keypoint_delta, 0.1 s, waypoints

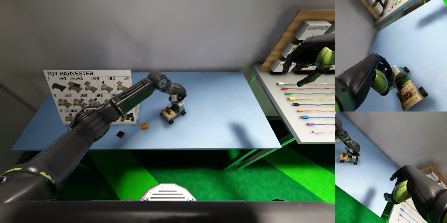R 357 246 305, 0 100 -1, -17 1 99, 27, tips 15 17 124, 15 76 125, 6 43 74, -10 41 66, -21 39 60. L 55 561 470, 0 100 2, -86 2 -52, 3, tips 17 -33 106, 18 -59 108, 6 -45 63, -10 -43 56, -22 -42 51. Base. Head 0 54. Camera 1419, 0 81 59, 100 0 0

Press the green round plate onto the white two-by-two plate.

R500500500501500496500500505t500500500i500500500m500500499r500500499l501500500 L500501501504500501496500497t500497498i501504497m500500501r500500500l501500500 B499499501 E501499
